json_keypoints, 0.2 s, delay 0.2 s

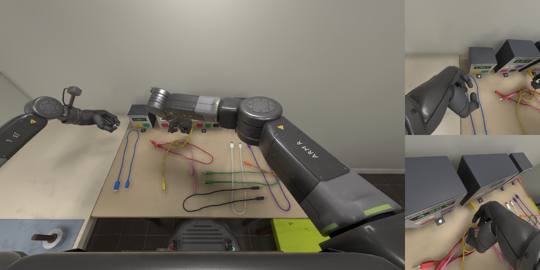R 509 113 865, -6 26 -96, 50 -83 -25, 5, tips 17 32 106, 18 61 108, 7 44 75, -10 40 66, -22 40 59. L 488 363 911, -16 -66 -74, -93 -16 34, 5, tips 17 -33 106, 18 -61 107, 6 -43 74, -10 -40 66, -22 -39 59. Base. Head 0 50. Camera 87 4 1383, 61 0 -79, 0 -100 0
{"right": {"points": [516.1, 81.7, 980.4, 503.1, 123.0, 867.8, 515.7, 102.0, 861.5], "thumb": [17.2, 32.1, 106.5], "index": [17.9, 61.4, 107.8], "middle": [6.5, 43.5, 74.5], "ring": [-9.7, 40.4, 65.9], "little": [-21.7, 39.5, 59.2]}, "left": {"points": [507.6, 441.7, 999.4, 477.1, 361.0, 915.1, 499.9, 365.0, 906.7], "thumb": [17.5, -32.7, 106.5], "index": [18.2, -61.4, 107.4], "middle": [6.2, -43.3, 74.4], "ring": [-9.9, -39.8, 66.4], "little": [-21.6, -39.0, 59.4]}, "base": [0.0, 0.0, 0.000], "head": [0.001, 0.873]}

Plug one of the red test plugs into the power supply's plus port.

{"right": {"points": [514.5, 116.9, 979.4, 493.3, 145.1, 864.0, 514.0, 132.0, 859.7], "thumb": [17.0, 32.2, 106.5], "index": [18.0, 60.9, 108.3], "middle": [6.5, 43.7, 74.7], "ring": [-9.7, 40.4, 66.1], "little": [-21.2, 39.7, 58.7]}, "left": {"points": [507.4, 441.9, 999.5, 477.0, 361.2, 915.2, 499.9, 365.2, 906.7], "thumb": [17.5, -32.8, 106.5], "index": [18.1, -61.5, 107.5], "middle": [5.4, -43.4, 74.3], "ring": [-10.0, -39.7, 66.5], "little": [-21.2, -39.0, 59.7]}, "base": [0.2, 0.0, 0.000]}
